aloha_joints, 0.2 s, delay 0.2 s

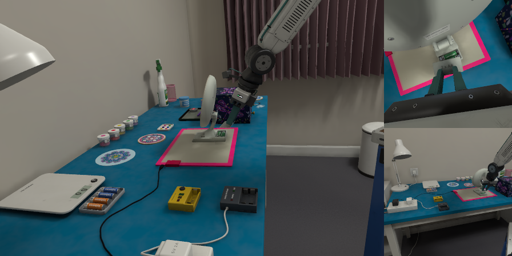R joints -48 35 108 -20 12 29, 700 456 81, 35 28 -89, 61 -80 -1, 23. Camera -26 1000 364, 84 -45 -32, -50 -86 -9
[-0.829, 0.613, 1.880, -0.343, 0.203, 0.503, 0.21]

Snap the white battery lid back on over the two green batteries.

[-0.781, 0.628, 1.860, 0.092, 0.187, -0.100, 0.00]
